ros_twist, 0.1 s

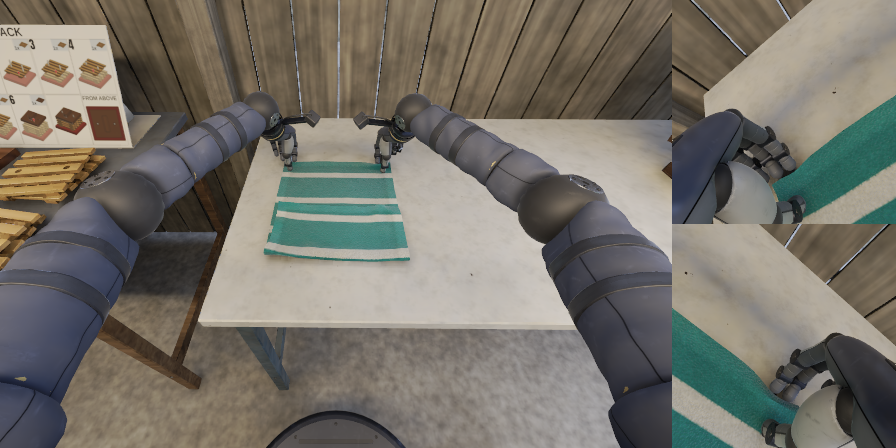R 763 -127 17, -1 4 -100, 100 5 -1, 24, tips 15 26 125, 24 64 125, 6 65 125, -10 40 66, -21 39 60. L 772 124 16, -1 -3 -100, -100 5 1, 25, tips 15 -25 124, 21 -65 125, 4 -65 125, -12 -65 122, -28 -67 109. Base. Head 0 49. Camera 127 0 486, 66 0 -75, 0 -100 0

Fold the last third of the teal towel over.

right_twist: {linear: {x: -0.011, y: -0.002, z: 0.000}, angular: {x: 0.00, y: 0.00, z: 0.00}}
right_gripper: {position: 0.014}
right_thumb: {thumb_x: 0.001, thumb_y: 0.011, thumb_z: 0.000}
right_index: {index_x: 0.000, index_y: -0.015, index_z: 0.000}
right_middle: {middle_x: 0.000, middle_y: -0.016, middle_z: 0.000}
right_ring: {ring_x: 0.000, ring_y: 0.000, ring_z: 0.000}
right_little: {little_x: 0.000, little_y: 0.000, little_z: 0.000}
left_twist: {linear: {x: -0.008, y: 0.001, z: 0.002}, angular: {x: 0.00, y: 0.00, z: 0.00}}
left_gripper: {position: 0.017}
left_thumb: {thumb_x: -0.001, thumb_y: -0.015, thumb_z: 0.000}
left_index: {index_x: 0.000, index_y: 0.014, index_z: 0.000}
left_middle: {middle_x: 0.000, middle_y: 0.009, middle_z: 0.000}
left_ring: {ring_x: 0.000, ring_y: 0.016, ring_z: 0.000}
left_little: {little_x: 0.000, little_y: 0.014, little_z: 0.000}
cmd_vel: {linear: {x: 0.000, y: 0.000}, angular: {z: 0.00}}
head: {pan: 0.00, tilt: 0.00}
